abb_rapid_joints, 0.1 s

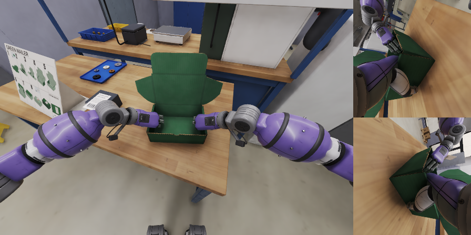R joints 70 54 -63 114 57 -40 -47, 504 -116 24, 57 -3 -82, 1 100 -3, 5, tips 14 33 125, 21 54 125, 4 53 125, -13 52 122. L joints 65 49 -53 110 66 -47 -62, 515 109 24, 56 -2 -83, 8 100 3, 17, tips 14 -30 124, 21 -62 125, 4 -63 125, -13 -64 122. Torso joints 402. Base. Head 0 50. Camera 172 0 477, 64 0 -77, 0 -100 0
T_ROB_R: MoveAbsJ [70.1,54.5,-63.0,114.4,57.4,-40.1,-46.9], vmax, fine, tool0;
T_ROB_R: g_MoveTo 5.0;
T_ROB_R: Set_thumb [14.3,33.5,124.6];
T_ROB_R: Set_index [21.1,53.6,125.3];
T_ROB_R: Set_middle [4.2,53.3,125.4];
T_ROB_R: Set_ring [-12.9,52.5,121.7];
T_ROB_L: MoveAbsJ [65.0,49.4,-52.9,109.8,66.0,-46.6,-61.6], vmax, fine, tool0;
T_ROB_L: g_MoveTo 17.5;
T_ROB_L: Set_thumb [14.1,-30.0,123.8];
T_ROB_L: Set_index [21.1,-61.6,125.0];
T_ROB_L: Set_middle [4.2,-63.5,125.3];
T_ROB_L: Set_ring [-12.9,-63.6,122.0];
Set_torso [401.6];
Set_base [0.0,0.0,0.0];
Set_head [0.0,50.0];

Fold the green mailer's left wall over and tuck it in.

T_ROB_R: MoveAbsJ [69.2,54.7,-63.3,113.8,56.9,-38.3,-48.1], vmax, fine, tool0;
T_ROB_R: g_MoveTo 0.0;
T_ROB_R: Set_thumb [15.2,45.1,120.9];
T_ROB_R: Set_index [20.4,47.2,122.7];
T_ROB_R: Set_middle [3.8,49.6,123.2];
T_ROB_R: Set_ring [-12.6,50.6,120.9];
T_ROB_L: MoveAbsJ [64.4,50.1,-52.5,110.3,66.1,-45.1,-62.8], vmax, fine, tool0;
T_ROB_L: g_MoveTo 18.4;
T_ROB_L: Set_thumb [14.3,-30.0,123.9];
T_ROB_L: Set_index [21.1,-63.2,125.6];
T_ROB_L: Set_middle [4.2,-63.9,125.3];
T_ROB_L: Set_ring [-12.9,-64.3,122.0];
Set_base [-0.1,-0.1,0.0];
